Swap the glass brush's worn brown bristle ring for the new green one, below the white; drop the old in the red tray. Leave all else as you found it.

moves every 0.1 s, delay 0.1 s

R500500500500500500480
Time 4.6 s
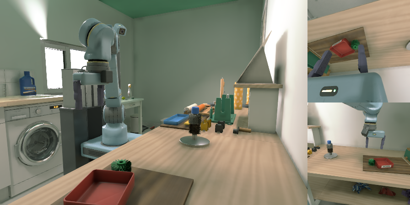C507 R461522391501600501545499589072e448460471

R509499503500509500500
R524499508499522500500
R535498512499532500500
R539497513500538500500
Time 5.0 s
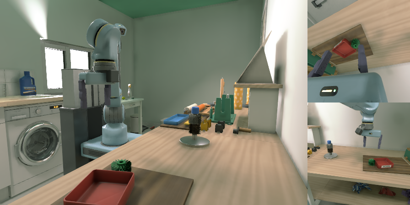C507 R468522394501600500564500577072e450459473

R539497512500540500500
R538498512500541500500
R536498512500540500500
R535497511500541500500
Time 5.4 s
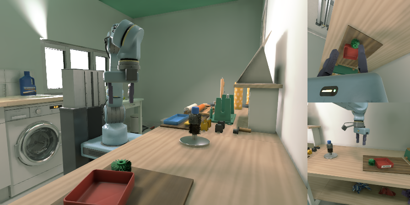C507 R485521400500600499597500526052e458458477

R534498512500542499500
R531499512500542499500
R530500513500543499500
R530500515500543500500
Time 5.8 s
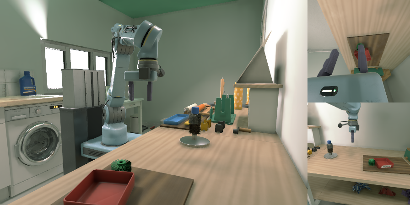C507 R501520406500600499589500455052e467459480

R527500516500542500500
R526501517500542499500
R525502519500543499500
R524503521500543499500
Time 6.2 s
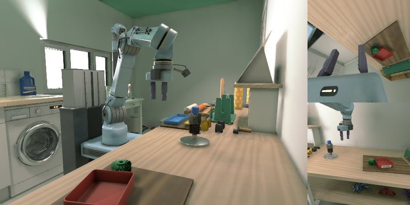C507 R513520414500600500543500410052e473459485

R524504522500542500500
R524504523500542500500
R524504525500542499500
R524504527500542499500
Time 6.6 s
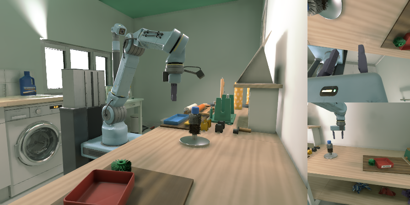C507 R524522424500600500480500402052e478458491

R525504527500541499500
R527505529500541500500
R526505529500539500500
R525505527500536499500
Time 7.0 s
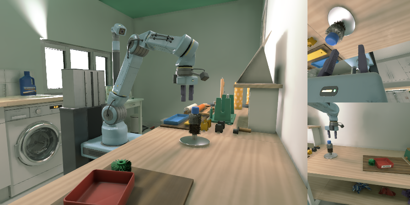C507 R535524437500600500427500432052e483459498

R519503521500529499500
R510501511500515500500e502500504
R503500503500504500500
hold
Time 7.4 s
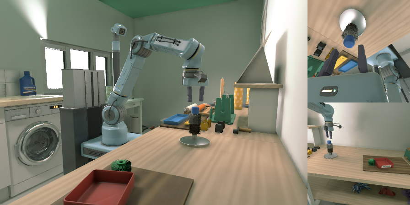C507 R540525443500600500411500454052e485459501

R500500500
R500504501500500500494
R502515504
R505524507500499500488e509504504
